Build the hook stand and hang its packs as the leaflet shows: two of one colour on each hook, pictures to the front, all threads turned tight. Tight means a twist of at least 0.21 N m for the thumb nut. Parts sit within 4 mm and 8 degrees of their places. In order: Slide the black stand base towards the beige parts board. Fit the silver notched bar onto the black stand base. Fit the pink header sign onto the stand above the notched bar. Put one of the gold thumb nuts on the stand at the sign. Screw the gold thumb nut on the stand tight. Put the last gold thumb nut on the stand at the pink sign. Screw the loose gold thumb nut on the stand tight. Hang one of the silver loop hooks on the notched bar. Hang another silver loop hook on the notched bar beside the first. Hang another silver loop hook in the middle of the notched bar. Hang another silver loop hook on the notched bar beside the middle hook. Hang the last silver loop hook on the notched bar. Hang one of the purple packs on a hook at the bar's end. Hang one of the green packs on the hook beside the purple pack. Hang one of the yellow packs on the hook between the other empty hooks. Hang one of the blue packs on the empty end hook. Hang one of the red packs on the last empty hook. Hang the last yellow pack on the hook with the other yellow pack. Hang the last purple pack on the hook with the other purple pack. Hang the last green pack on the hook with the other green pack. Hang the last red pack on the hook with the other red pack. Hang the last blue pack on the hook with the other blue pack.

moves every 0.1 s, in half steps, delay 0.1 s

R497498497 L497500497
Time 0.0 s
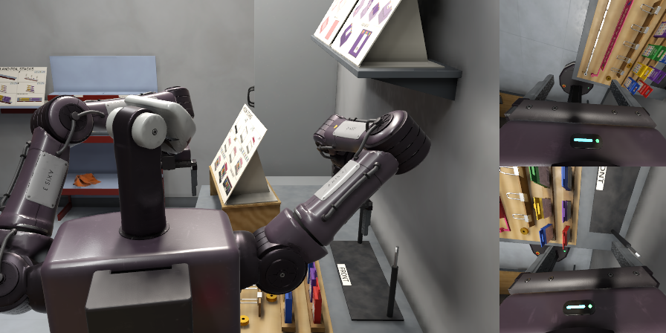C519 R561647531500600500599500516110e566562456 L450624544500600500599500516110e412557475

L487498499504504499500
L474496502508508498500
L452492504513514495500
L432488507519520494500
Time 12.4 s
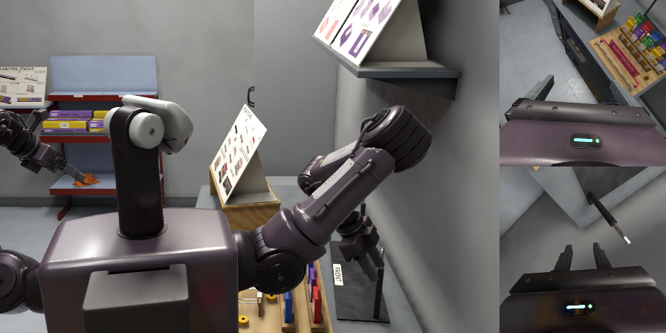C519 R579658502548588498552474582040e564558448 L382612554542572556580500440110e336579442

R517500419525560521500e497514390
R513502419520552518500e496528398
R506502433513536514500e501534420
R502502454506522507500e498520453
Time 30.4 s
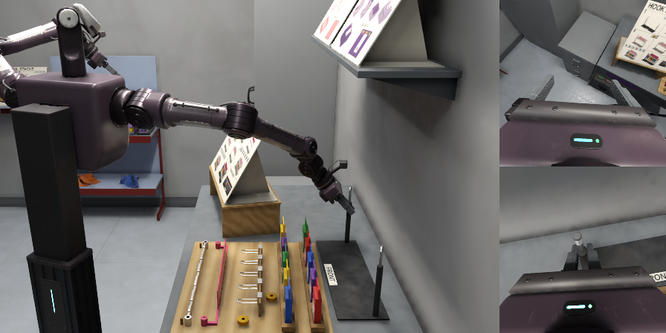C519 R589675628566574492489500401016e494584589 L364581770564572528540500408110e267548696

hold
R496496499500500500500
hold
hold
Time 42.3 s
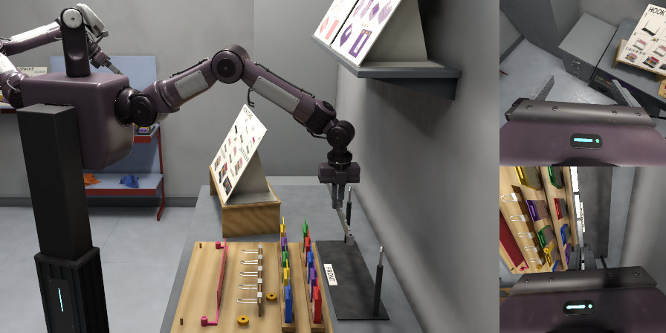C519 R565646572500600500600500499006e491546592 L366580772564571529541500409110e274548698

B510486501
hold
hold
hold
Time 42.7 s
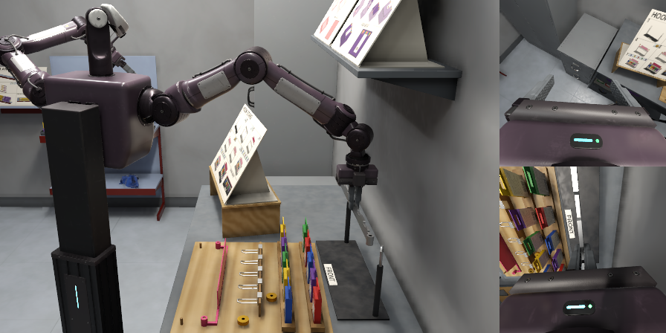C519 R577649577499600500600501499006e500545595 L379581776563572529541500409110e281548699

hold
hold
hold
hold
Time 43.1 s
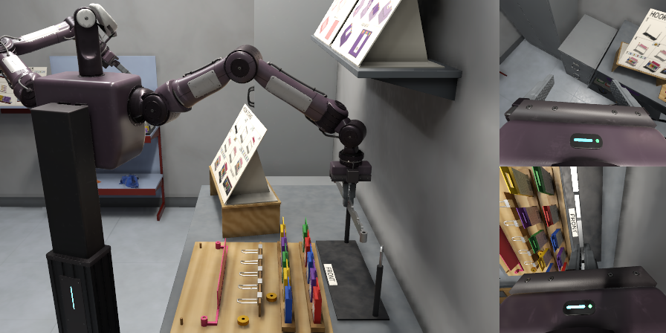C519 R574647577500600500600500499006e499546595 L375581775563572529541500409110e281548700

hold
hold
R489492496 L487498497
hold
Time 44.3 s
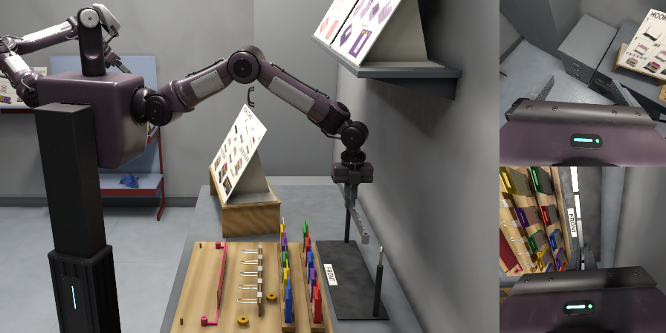C519 R575647577500600500600500499006e500546595 L376581775563572529541500409110e281548699

hold
hold
hold
hold
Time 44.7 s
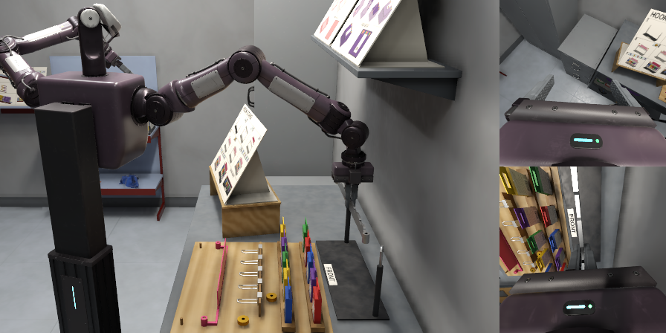C519 R575647577499600500600501499006e500545595 L376581775563572529541500409110e281548700

R512494499
R533496501
R547504502
R547510502500498498500
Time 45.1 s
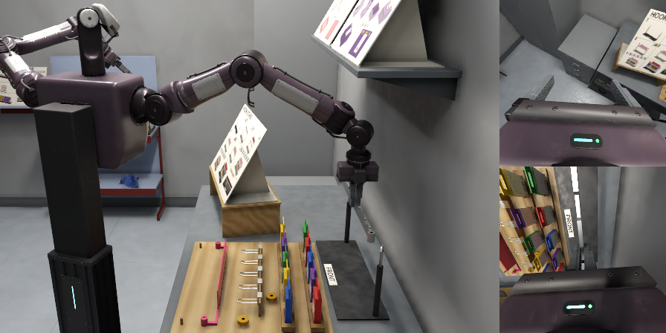C519 R580647577499600500600501499006e501549596 L376581775563572529541500409110e281548700

R529512500
R506512499
R496510499
R494510499
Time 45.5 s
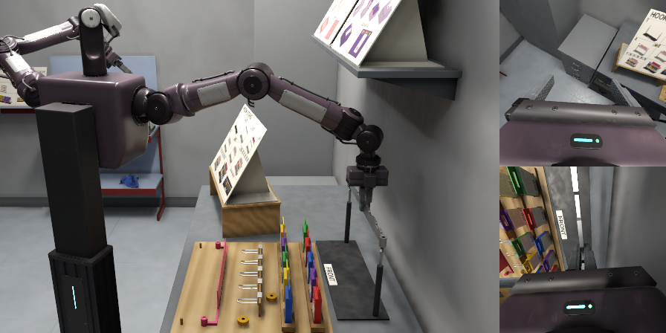C519 R586651577500600500600500500006e505557597 L377581775563572529541500409110e281548700

R496520499
R496532499
R496538499
R496536499
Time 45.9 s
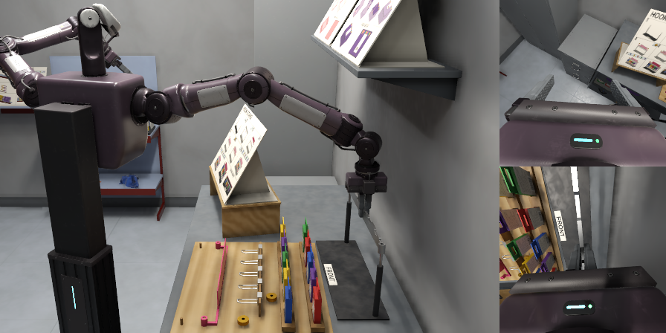C519 R586657577500600500600500500006e506561596 L376581775563572529541500409110e281548700

R496528499
R494522499
R496516499
R496512499
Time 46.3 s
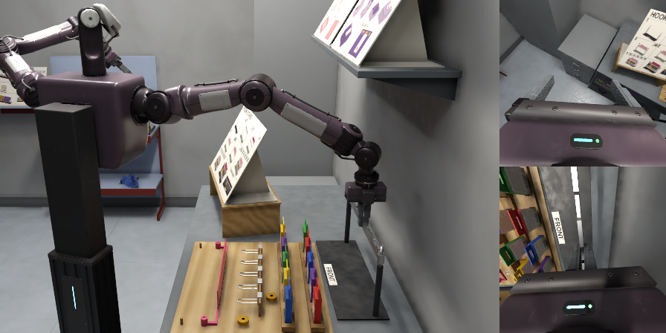C519 R586663577500600500600500500006e507565596 L376581775563572529541500409110e281548700

hold
R496498499
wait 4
R496498499
hold
hold
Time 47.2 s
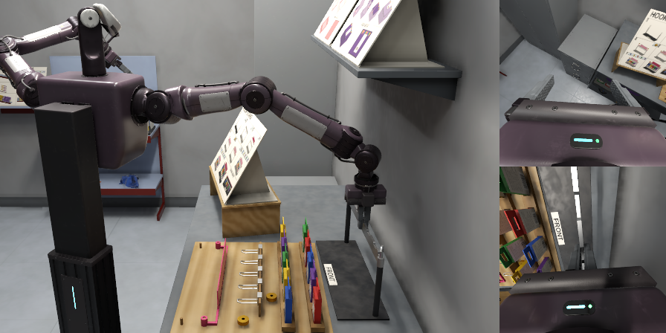C519 R586665577500600500600500500006e508567596 L376581775563572529541500409110e281548700

R496500499500500500520
hold
hold
hold
hold
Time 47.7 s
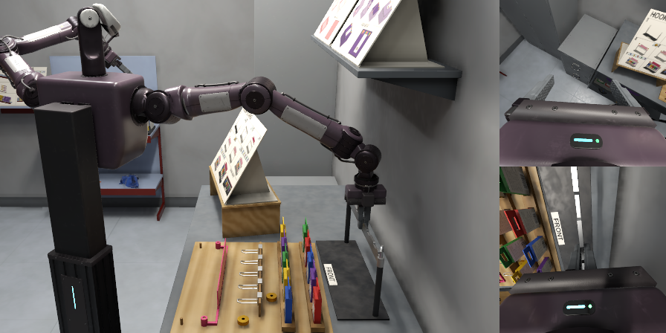C519 R586665577500600500600500500006e508568596 L376581775563572529541500409110e281548700

hold
hold
hold
R496484499
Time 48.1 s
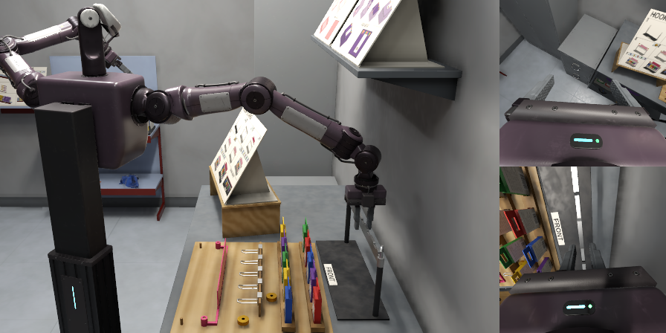C519 R586665578500600500600500500026e508568596 L376581775563572529541500409110e281548700

R496466499
R494454499502500500505
R487452499
R465460497504500499500
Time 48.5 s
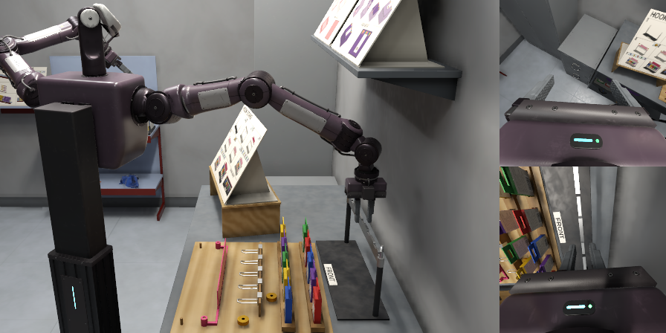C519 R585658578500600501600500500026e507563596 L376581775563572529541500409110e281548700

R434474496506500501500
R408484493506500501500
R394490492506500501500e449420480
R388494492506502501500e448428485
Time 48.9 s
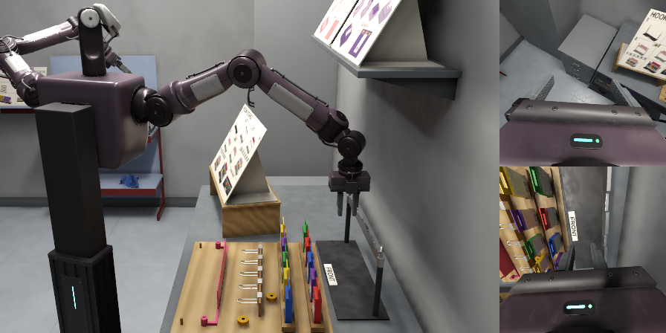C519 R573654577500600504600500500031e500548591 L376581775563572529541500409110e281548700

R388498492506502501500
R388502494506500501500
R389504496508500500500
R390510493510500500500
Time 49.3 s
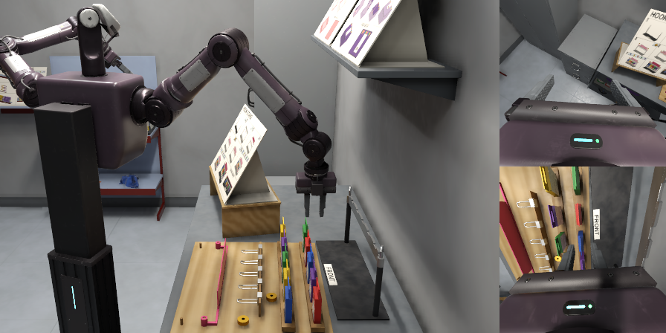C519 R546654575501600509600499499031e487533587 L376581775563572529541500409110e281548700

R390520493513500501500
R390526495513502501500
R393526497513502501500e475488487
R392524495513500501500e493490508
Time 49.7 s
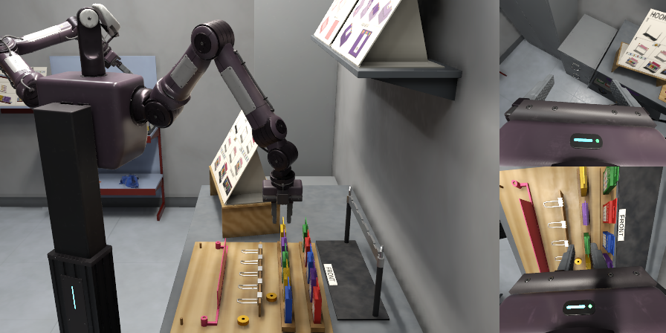C519 R522658574501598518600499498031e477528582 L376581775563572529541500409110e281548700

R390524495510500500500e514496526
R390524495510500500500e529506529
R392524495512500499500e543522521
R394524494512502499500e550536512
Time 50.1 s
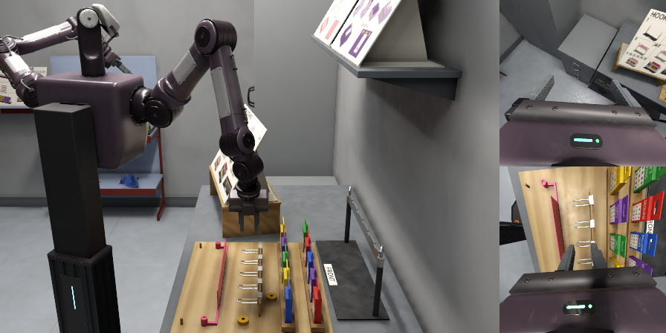C519 R498664573501597526600499498031e479527585 L376581776563572529541500409110e282548700

R398524493510502500500e537540490
R415520496510500500500
R438514497508500500500
R461508498
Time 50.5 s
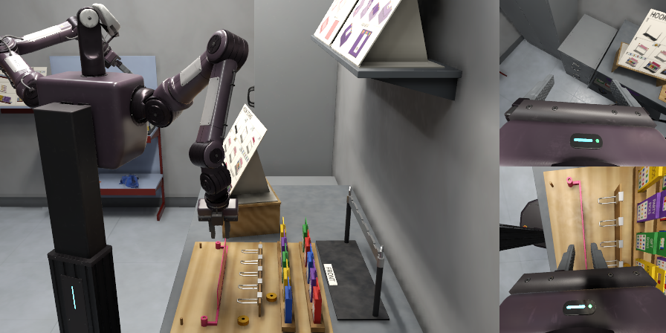C519 R480668572502594533600499497031e487535583 L376581775563572529541500409110e281548700

R484504499
hold
R500500500
hold
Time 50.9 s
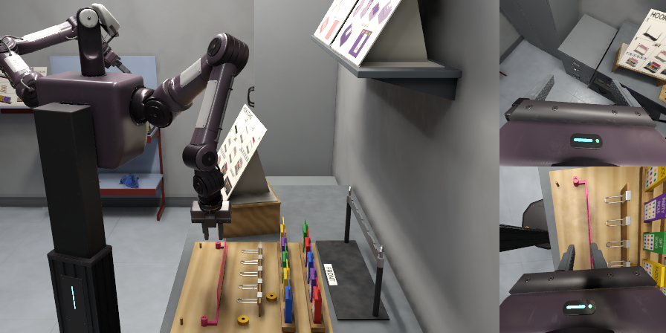C519 R475669572501594534600500497031e487537582 L376581776563572529541500409110e282548700

hold
hold
hold
hold
hold
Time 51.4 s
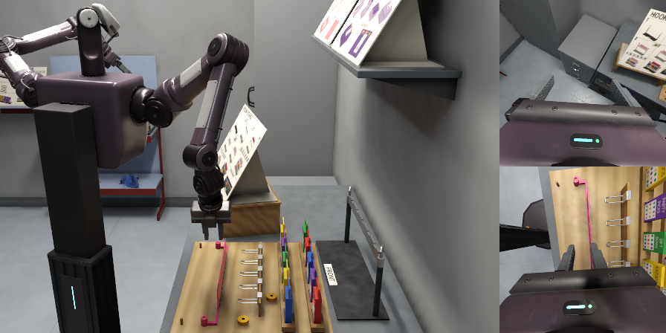C519 R475669572501594534600500497031e487537582 L376581775563572529541500409110e282548700

hold
R500500498
R502502498
hold
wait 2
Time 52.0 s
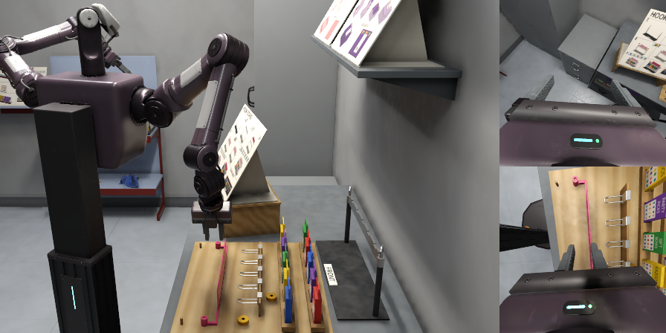C519 R475670572501594534600500497031e487537581 L376581775563572529541500409110e282548700

R501512496494500501500
R507526494486500501500
R512544491474500502500
R518558490466500501500
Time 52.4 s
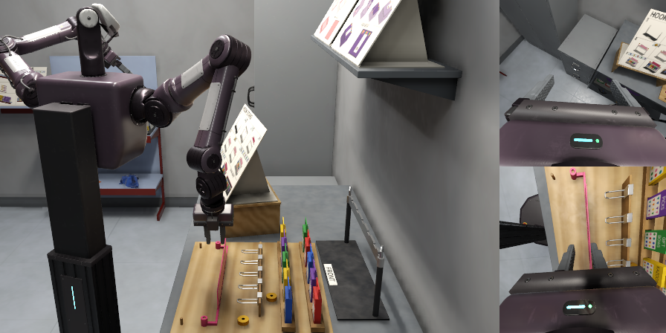C519 R477674571501596527600500497031e489538582 L376581775563572529541500409110e282548700

R518566490464500502500
R516568488467500501500
R510558492480500500500
R503546495490500500500
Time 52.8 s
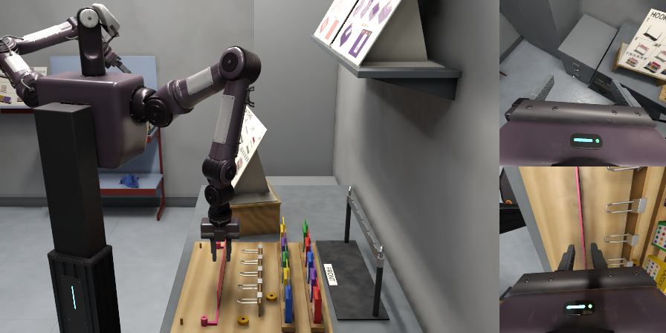C519 R481688570500600503600500497031e495546585 L376581776563572529541500409110e282548700

R497532497
R498522498
R498512500
hold
